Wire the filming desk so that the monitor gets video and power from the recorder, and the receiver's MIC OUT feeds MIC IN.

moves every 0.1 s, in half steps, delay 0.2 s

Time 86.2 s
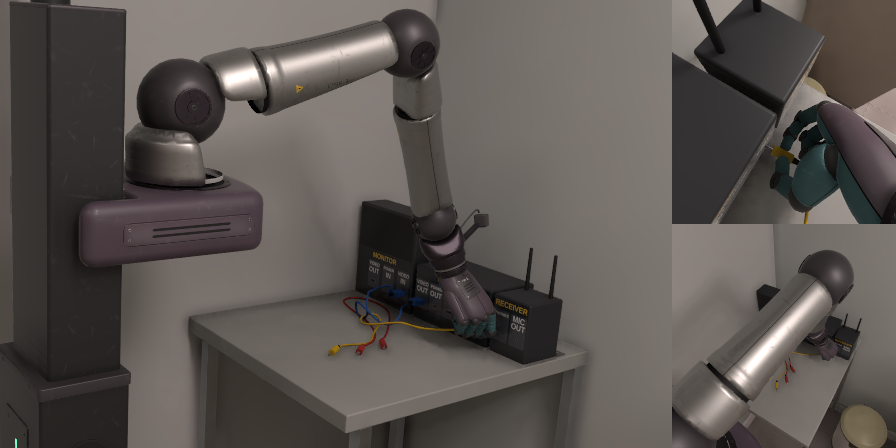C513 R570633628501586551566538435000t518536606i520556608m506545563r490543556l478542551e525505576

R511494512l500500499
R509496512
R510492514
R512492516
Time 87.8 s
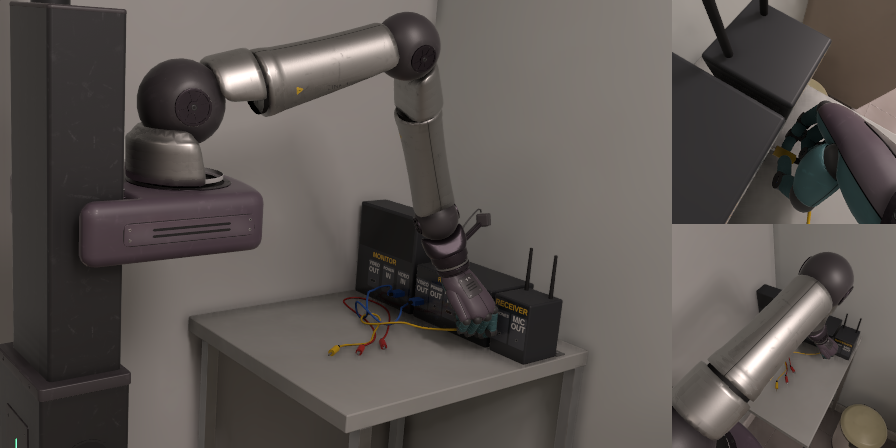C513 R571632630501586551566537435000t516537605i518557608m506545563r490543556l478542551e526506576

R496496507500510500500
R500496510
R504496509
R509496510
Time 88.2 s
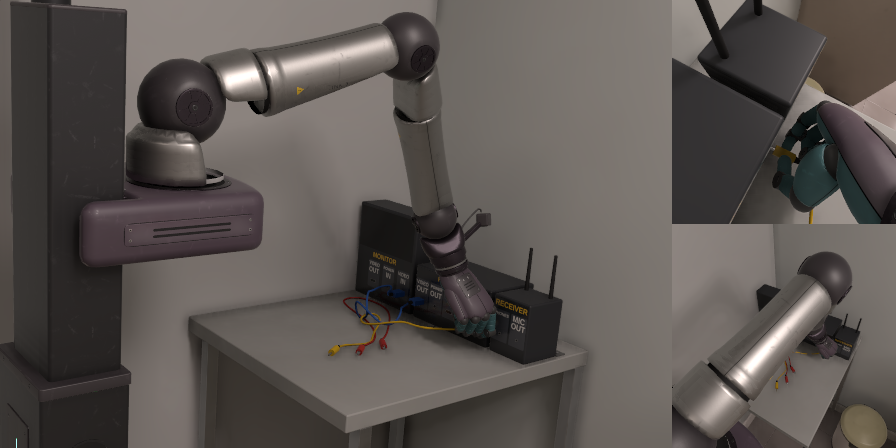C513 R571632630503587550563537431000t516537605i518557608m506545563r490543556l478542551e525506577

R512494514
R512492516
R515492517
R518490516
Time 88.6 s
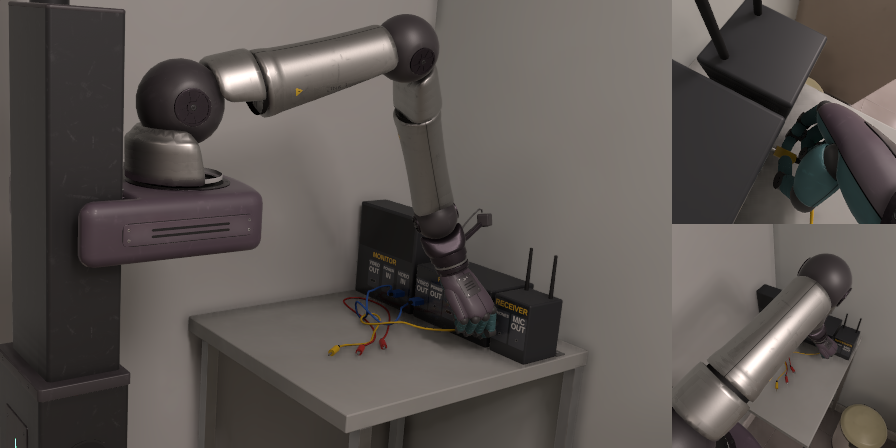C513 R571633630503587550562537431000t515537605i518557608m506545563r490543556l478542551e526507577

R519490520
R520490522
R519490520
hold
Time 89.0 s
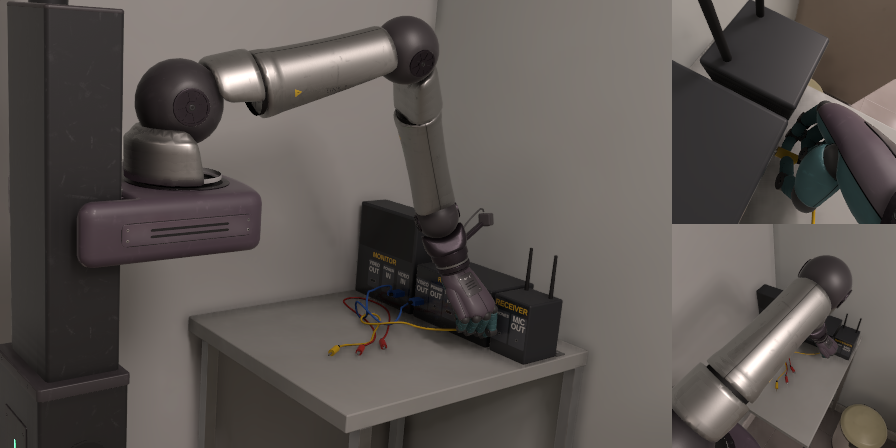C513 R572632630503587550562537431000t513537605i518557608m506545563r490543556l478542551e526508577

R510492514
R504494509
R500496506
R497498503
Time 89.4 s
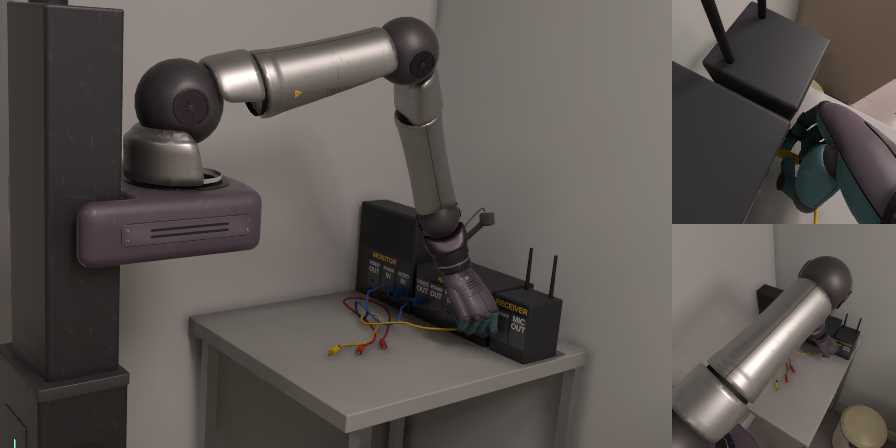C513 R572632631504587550562537431000t512537605i518557608m506545563r490543556l478542551e526508577

R497498503
hold
hold
hold
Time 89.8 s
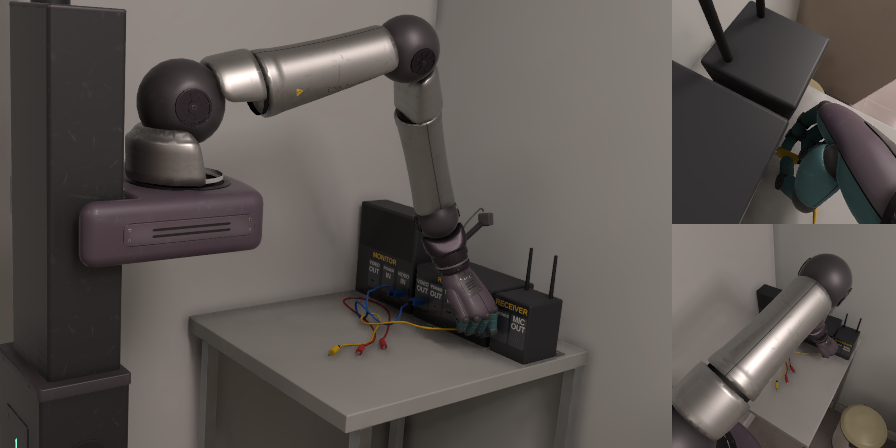C513 R571632630504586550562537431000t514537605i518557608m506545563r490543556l478542551e526507577

R499496504t505517490i504482488
Rt501506497i501493497
Rt500499500i500501500
Rt500497501i500503500
R497498503t500495501i499504500
Rt502492501i499506499m500499505r500498504l501499504
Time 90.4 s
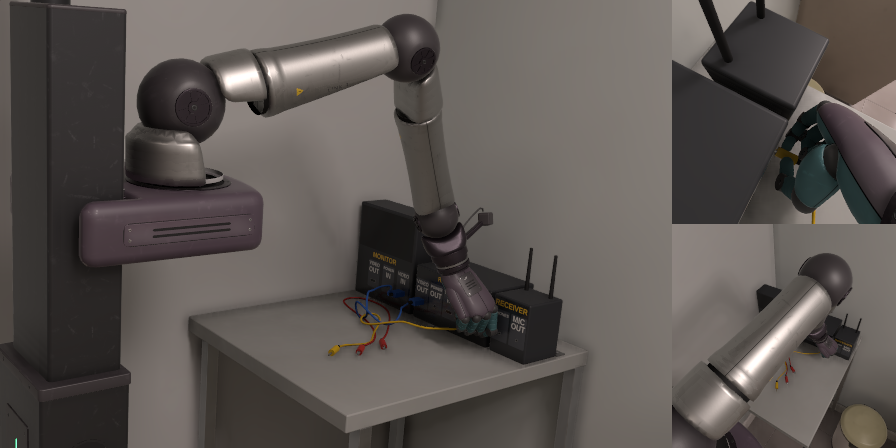C513 R571632631504586550563537431001t513536605i518559609m506545563r490543556l478542551e526507577

Rt503496501i499506499m500499506r500499504l500499503
Ri500503499m500500506r500498507l501498505
Rt502501500i500500499m500500506l500500503
Ri500498500m500500505r500500503l500500503
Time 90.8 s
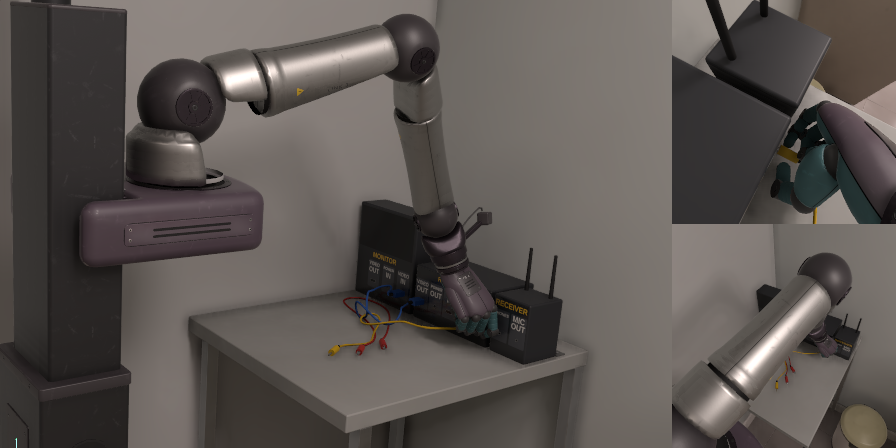C513 R571632631503586550563537432010t515529606i517565608m506544567r490541559l478541553e525506577

Rr500500502l500500502
Rm500500502r500500502
Rr500500502l501500501
R494500493503506495500l501500501
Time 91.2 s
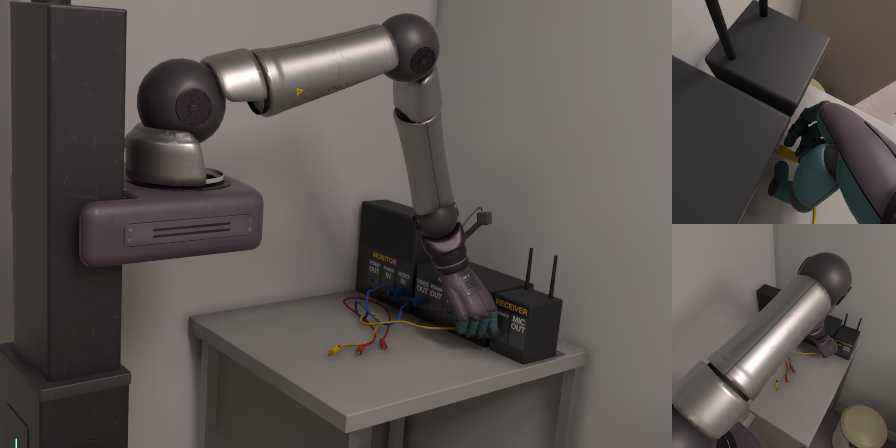C513 R571632631503586550563537432009t517530606i518564608m506544573r490541564l478540558e525506577

R488500486506510492500r500500501
R481502480510516489500l500499501
R478502477510518489500e472482538
R478500479510518489500
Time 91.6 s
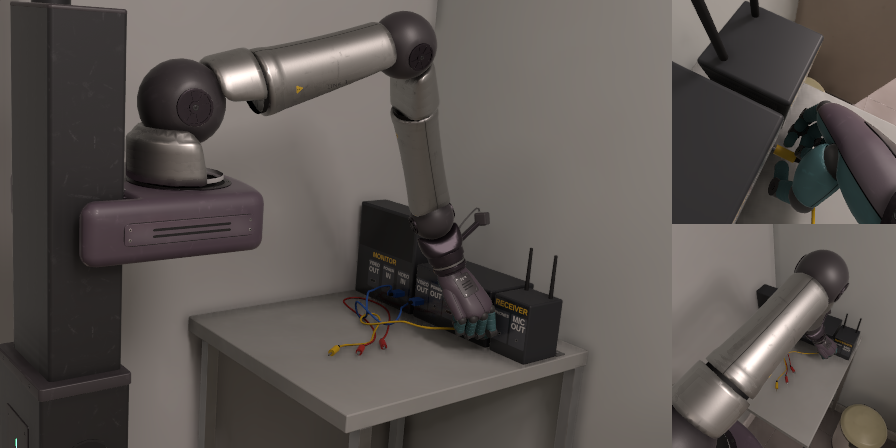C513 R570632630507585552562537430009t517530606i518564608m506544574r490541566l479540559e524506578

R481500482508514492500
R486500487507510494500
hold
hold
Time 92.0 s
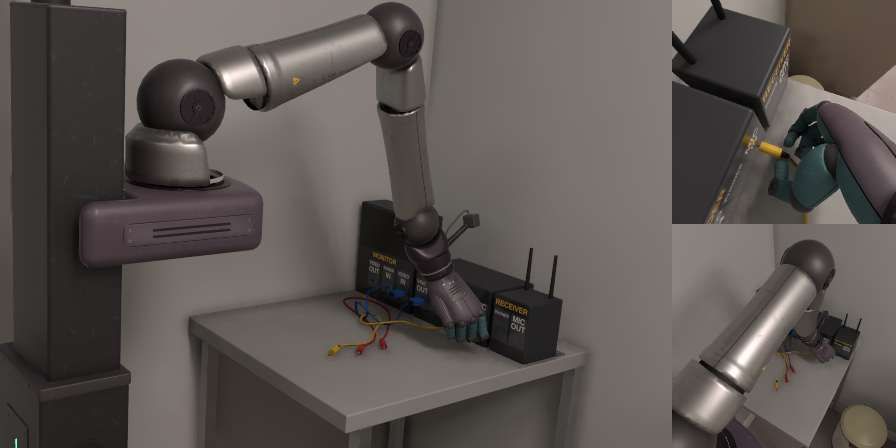C513 R567632627517581555557538427009t517530606i518564608m506544574r490540566l478539559e520502585

Rt500505500i500495500
hold
Ri500495500
Ri501495500
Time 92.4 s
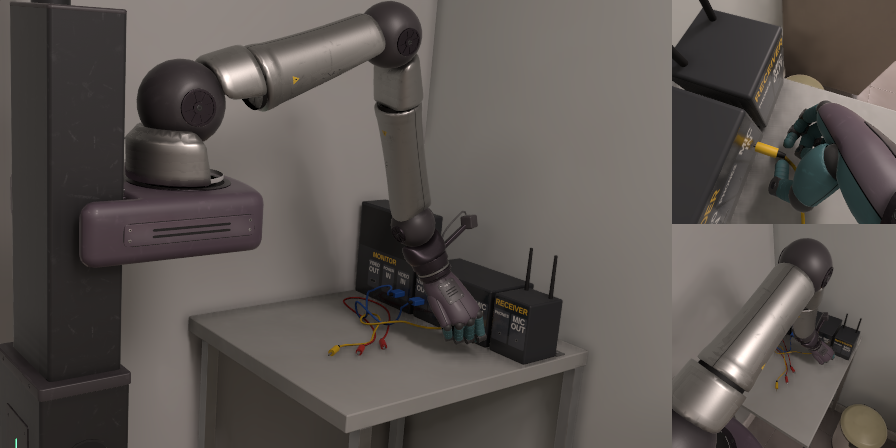C513 R567632627519581556556538426003t517534606i518561608m506544574r490540566l478539559e519502585

Ri500495500
Rt500501500i500495500
Rt501502500i501495499
Rt500503500i500497499
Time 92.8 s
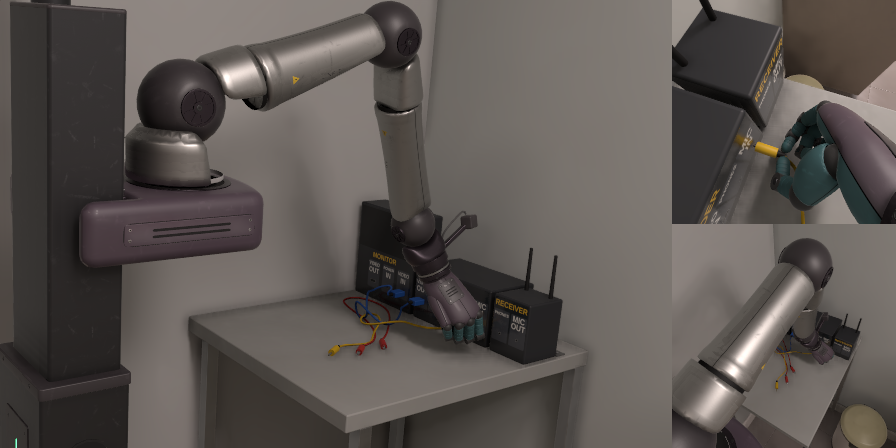C513 R567632627518581556556538426000t517535606i519556608m507544574r490540566l478539559e519502585

Rt500504500i500500499
Rt500500499i500499499
Rt501503497i501494497m500500499r500500499l501500499
Rt502507496i502491496m500500497r500500497l501500497
Rt501509495i502490494
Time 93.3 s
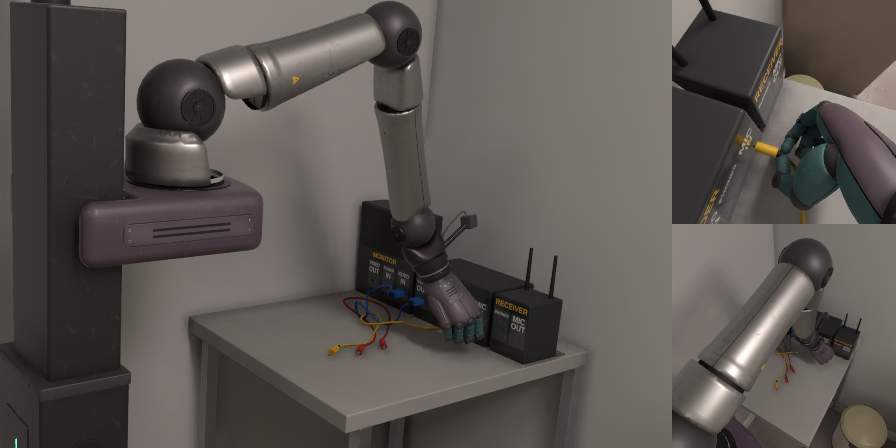C513 R567632627518581556556538426000t517537607i519555608m507544574r490540566l478539559e519502585

Rm500500497r500500497l501500497
Ri501490494m500500497r500500497
Rm500500497r500500497l501501498
Rm500500497r500500497l500500498
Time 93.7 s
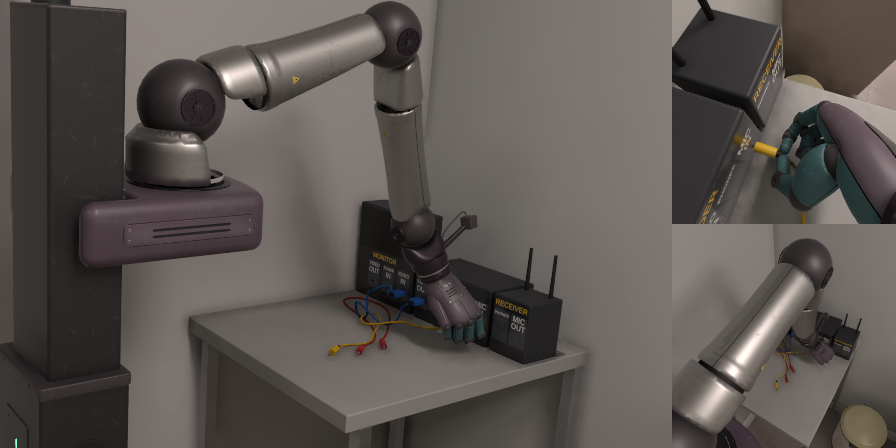C513 R567633626518581556556538426000t518537606i520553608m507544570r490540562l479539556e519502585

R502498501t501508496i501492495m500500497r500500497l500500498
R503498505t501505498i501494497m500500497l500500498
R506498509t501504498i501495497m500500497r500501498
R511498510t501505498i501494497m500500497l500501499
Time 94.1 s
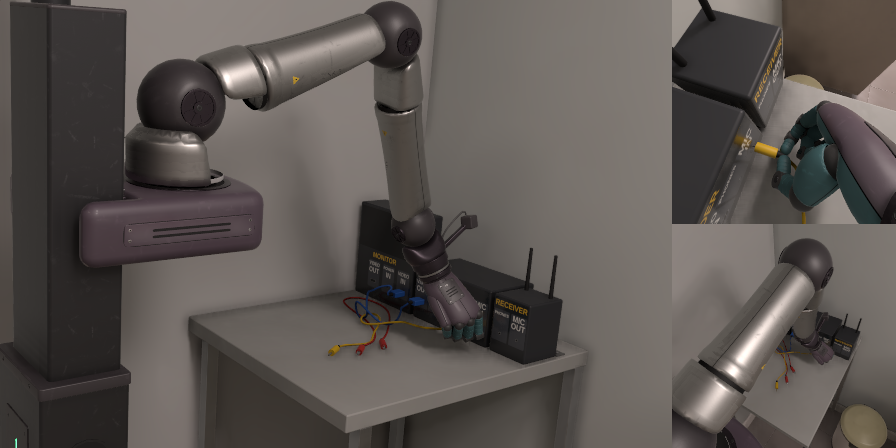C513 R567633627518581556556538426000t517537606i519553608m507544567r491540559l479539553e519502585

R513496511t501506497i501493496m500501498r499501498
R517494512t502507497i502492495r499501499l500501499
R520492516t502508496i502491495l500501499
R521492517t502509496i502490494r500501499
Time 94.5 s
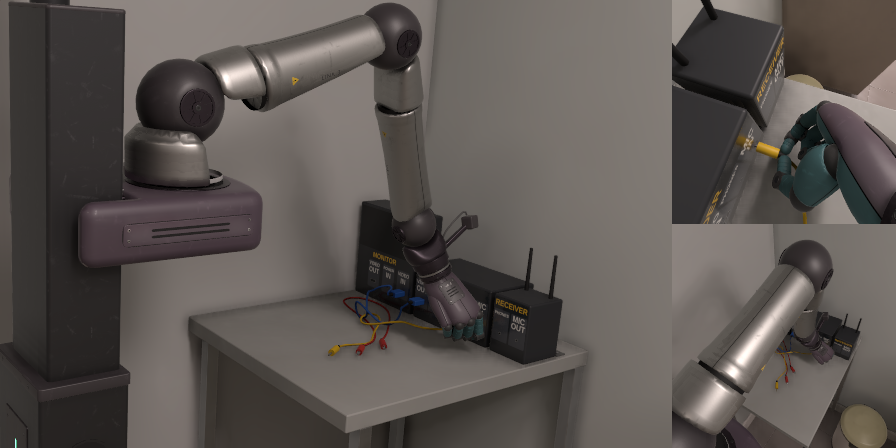C513 R567633627518581555556538426000t516537606i519553608m507545563r490541557l479540552e520503585

R518492516r500501499l500501500
Rr500501499
R511494510
R508496506
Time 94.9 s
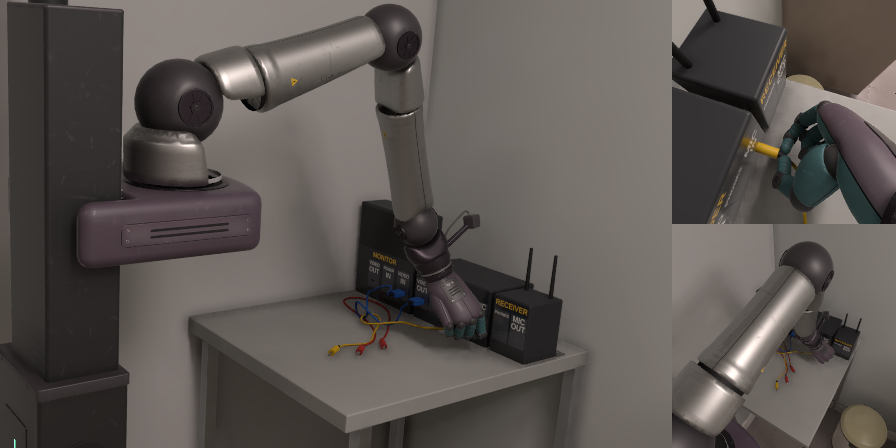C513 R568632627518581555555538426000t516537605i519553608m507545563r490542556l478542551e520503584

R506498507
hold
hold
hold
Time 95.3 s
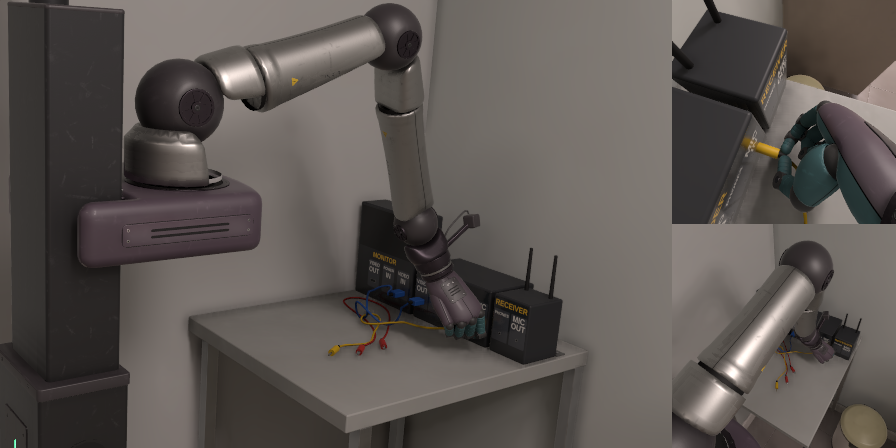C513 R568632627519581555556538426000t516537605i519553608m507545563r490543556l478542551e520503585

R503498503
R500498502t502506497i501494496m500500502r500499502l500499501
R498498500t502501500i500501499m500499507r500498506l500499503
R496496499t501497501i499506500m500499506l501498507
R487484489501500498500t501496501i499507500m499499508l501499504
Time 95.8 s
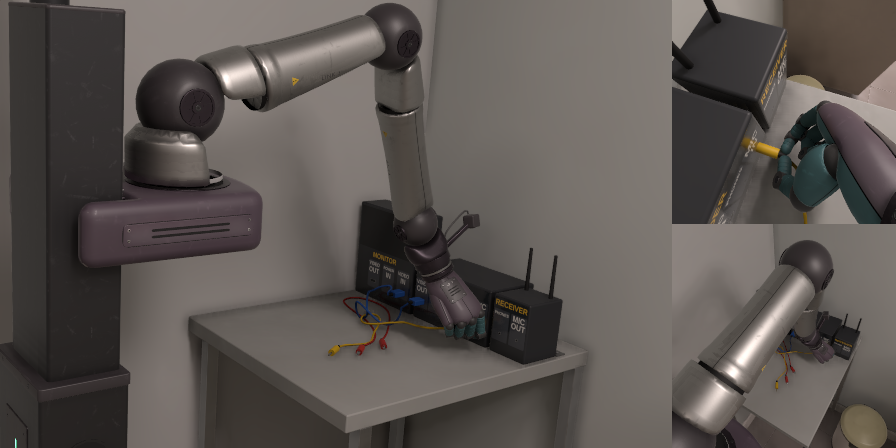C513 R568632628519581556556538426000t516537605i519554608m507545564r490542557l478541552e520503585

R477470475503500495500t501494501i499508500r500500502
R470462464505496488500t500491500i499509500r500500502l500500502
R467462459506488484500t500493500r500500502
R467472467506476482500r500500502
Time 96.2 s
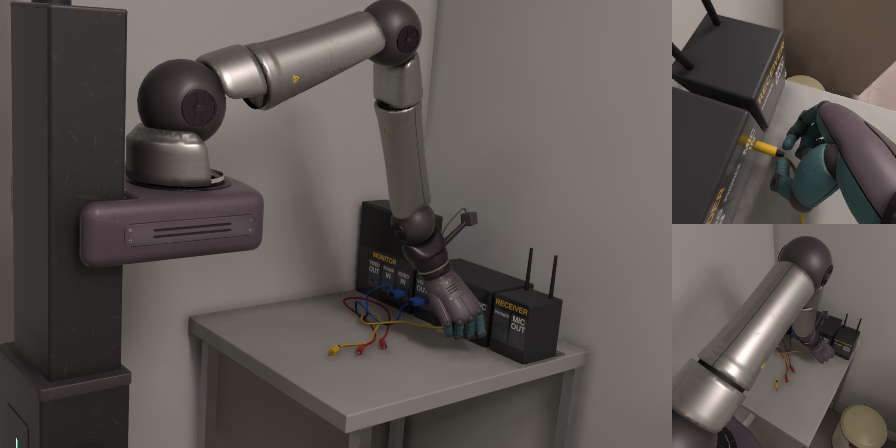C513 R567630627519580556556538426004t518533606i518561608m506543573r490541562l479540557e519500585

R469480475504464483500m500500501r500500502l500500501
R469488485504456484500
R471492491504452484500r500500501
R471494493504452484500
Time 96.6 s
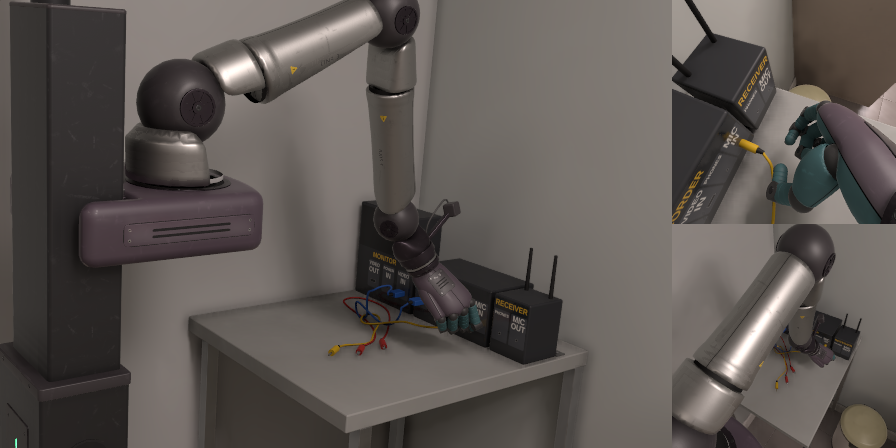C513 R561625621519577561570533436014t518526606i517568608m506543574r490540565l478540559e519495579

R472496495504452484500
R472496497505452486500
R472498497505452486500
R472498497507452488500
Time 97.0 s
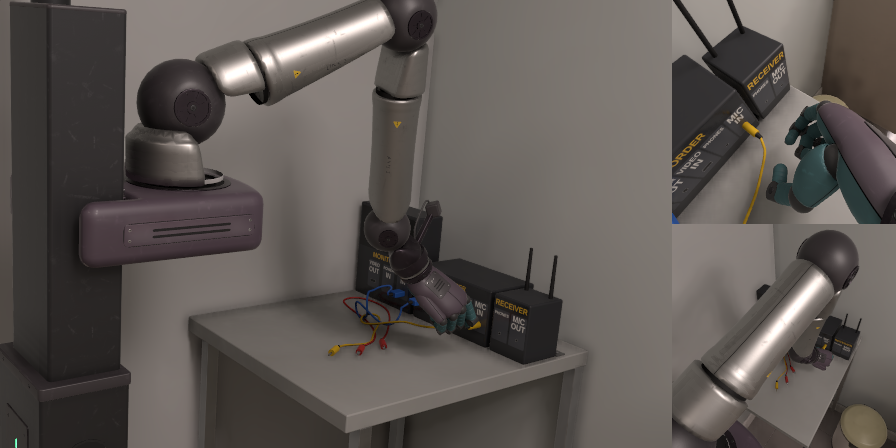C513 R556624620509574566587527458014t518526606i517568608m506543574r490540566l478540559e525496570

R474498496507452488500
R474498496507452488500
R474498496507452488500
R476498496508452490500
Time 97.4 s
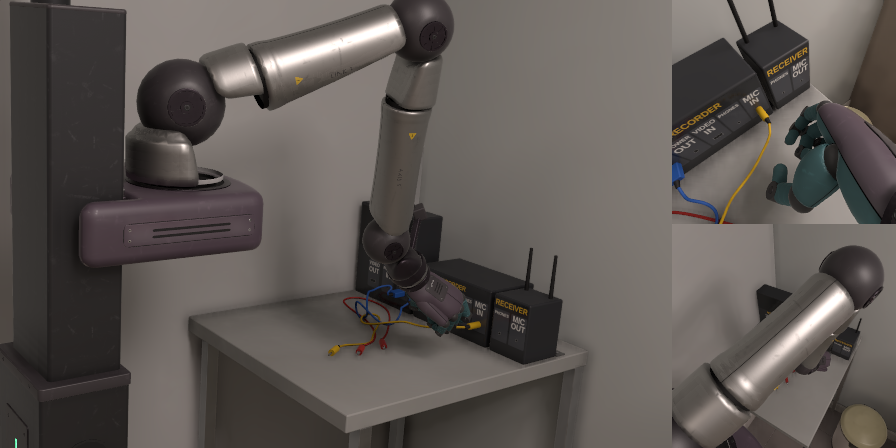C513 R552624620497572569595523480014t518526606i517568608m506543574r490540566l478540559e529499562

R474500496508450490500
R476500496508450492500
R474500496508450492500e515532426
R475500498509452494500e511532429
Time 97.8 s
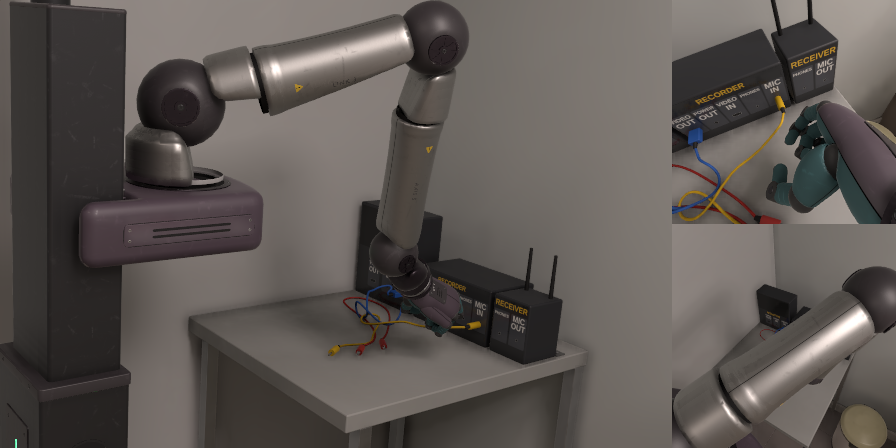C513 R548624619482570569598517508014t518526606i517568608m506543574r490540566l478540559e532503550

R475500498509452494500
R475502498507450494500
R476502496507450494500
R476504496505450495500
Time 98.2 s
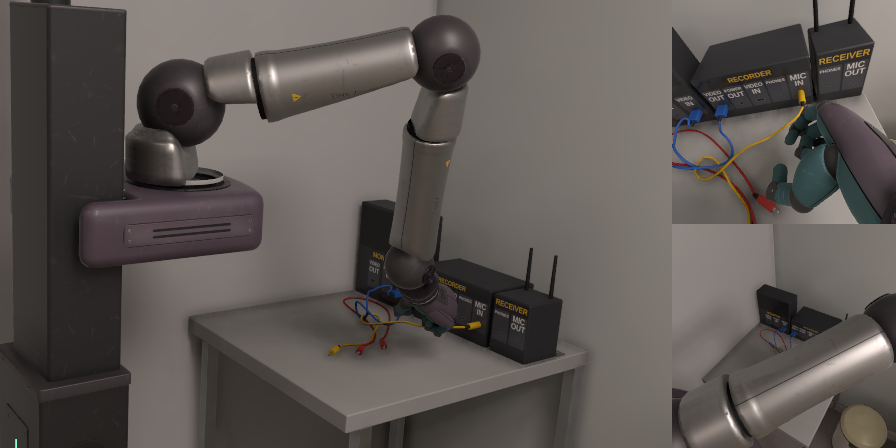C513 R543624619465568564592511538014t518526606i517568608m506543574r490540566l478540559e535509536

R475504498505450495500
R473504499503450495500
R471504499503450495500
R470504497503450495500
